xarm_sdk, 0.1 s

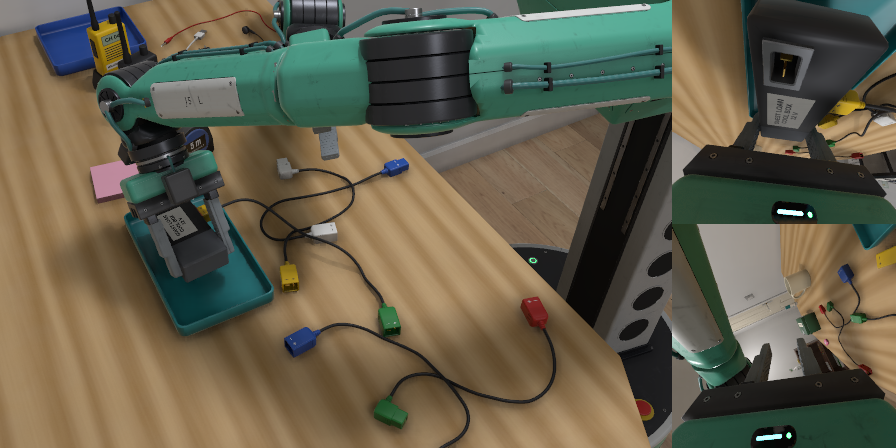R 521 102 1013, 23 96 -18, -24 -13 -96, 38. L 685 92 860, -15 53 -83, -97 -25 1, 61. Camera 732 747 1536, -23 -68 -70, -95 33 0
right.set_servo_cartesian([521.3, 102.2, 1013.2, -100.7, 11.8, -15.6])
right.set_gripper_position(292)
left.set_servo_cartesian([684.9, 92.5, 859.7, 179.3, 33.6, -76.1])
left.set_gripper_position(471)

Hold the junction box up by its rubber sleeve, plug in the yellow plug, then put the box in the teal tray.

right.set_servo_cartesian([521.2, 102.4, 1013.3, -100.8, 11.8, -15.6])
left.set_servo_cartesian([686.3, 89.7, 857.7, 178.9, 35.2, -76.5])
left.set_gripper_position(393)
